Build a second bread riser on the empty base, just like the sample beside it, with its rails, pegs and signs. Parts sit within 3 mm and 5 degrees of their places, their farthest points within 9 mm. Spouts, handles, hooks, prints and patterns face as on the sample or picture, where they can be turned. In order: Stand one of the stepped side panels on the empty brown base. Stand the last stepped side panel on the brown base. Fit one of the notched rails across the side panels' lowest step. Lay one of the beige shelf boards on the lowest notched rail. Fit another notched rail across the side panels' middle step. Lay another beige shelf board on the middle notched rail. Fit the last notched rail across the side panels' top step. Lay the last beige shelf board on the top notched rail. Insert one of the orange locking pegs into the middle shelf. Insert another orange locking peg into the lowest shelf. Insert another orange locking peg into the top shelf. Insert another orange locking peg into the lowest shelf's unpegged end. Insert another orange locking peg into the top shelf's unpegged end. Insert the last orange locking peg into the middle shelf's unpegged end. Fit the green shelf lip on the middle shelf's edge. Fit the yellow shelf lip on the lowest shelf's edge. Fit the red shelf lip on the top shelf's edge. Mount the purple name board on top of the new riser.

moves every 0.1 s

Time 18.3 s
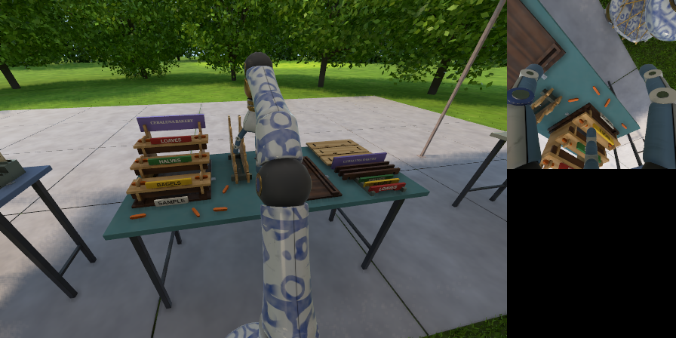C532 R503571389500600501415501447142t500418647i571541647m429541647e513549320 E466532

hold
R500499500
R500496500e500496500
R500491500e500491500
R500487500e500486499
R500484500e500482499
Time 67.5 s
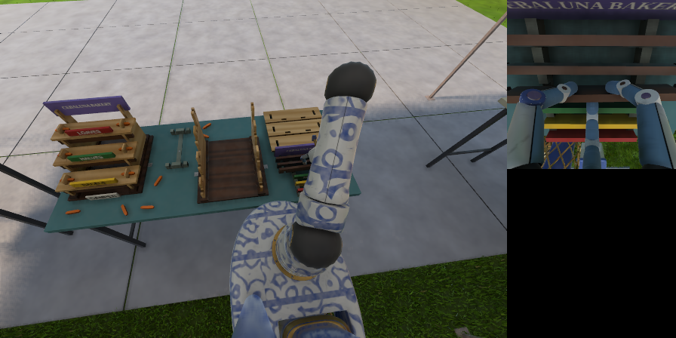C558 R571695379500599512592505462031t500468646i528516647m495505645e547567354 E493560

R483467497
R475463494499500501500
R467464492
R462467490499501500500
R458472489
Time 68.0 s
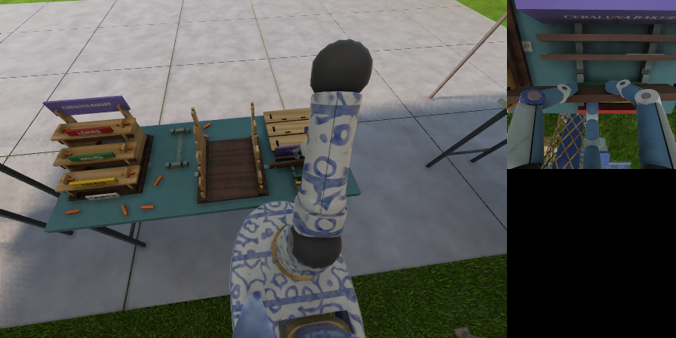C558 R558678375499599512592505462031t500468646i528516647m495505645e532551342 E493560

R455477489498500500500
R455484489
R454489490499500499500
R454494490
R453496489500501499500
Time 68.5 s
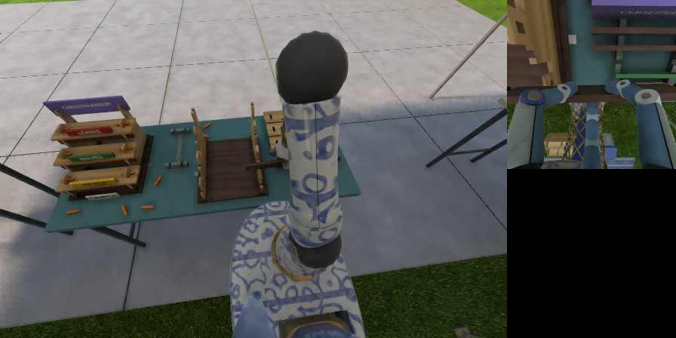C558 R528668366499599511592505462031t500469646i528516647m495505645e516543330 E493560

R452498489
R452501488500500498500
R454503488
R457505488501502499500e497479446
R460508489501503499500e497481450
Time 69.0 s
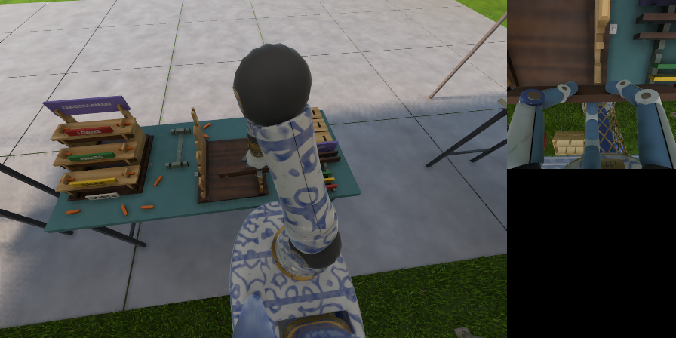C558 R501668356500599511591505460031t500469646i528516647m495505645e503542320 E493560

R459512489501502499500e492485451
R459517490
R462522493
R470525498500501500500
R478527500500499500500
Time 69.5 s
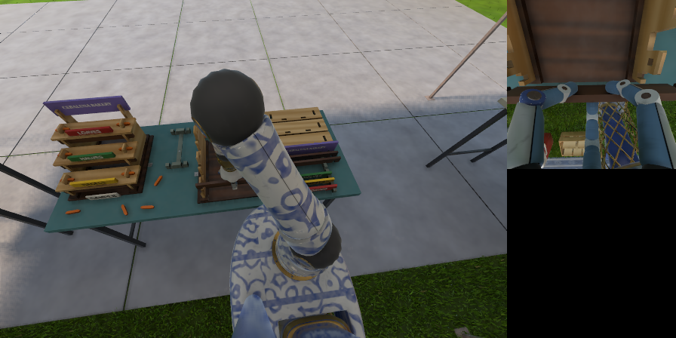C558 R477677348500599510591505460031t500469646i528516647m495505645e488549318 E493560

R487522501
R492515500
hold
R498504502
R499503502500499500500
